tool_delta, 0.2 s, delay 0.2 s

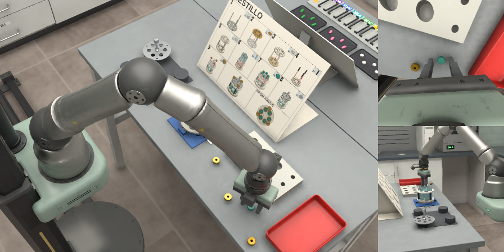R 176 1136 545, 0 100 0, 83 0 -55, 38. Base. Camera 2004, 0 81 59, 100 0 0

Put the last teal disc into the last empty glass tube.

R500500500500500500476 B500500500
